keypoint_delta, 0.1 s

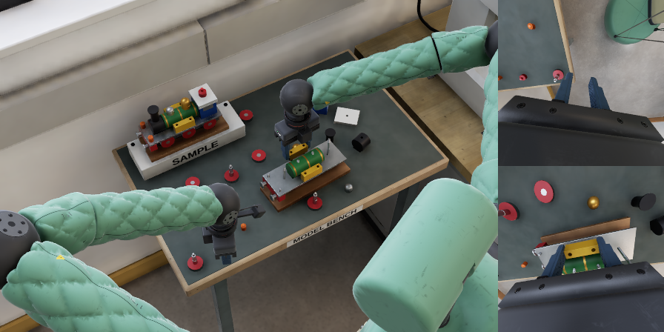R 70 1445 1098, 0 100 0, 85 0 53, 58. L -109 1380 752, 0 100 0, 12 1 -99, 31. Base. Camera 1552, -3 81 59, 100 4 0

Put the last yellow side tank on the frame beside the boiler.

R502502498508499505491500494 L500500500
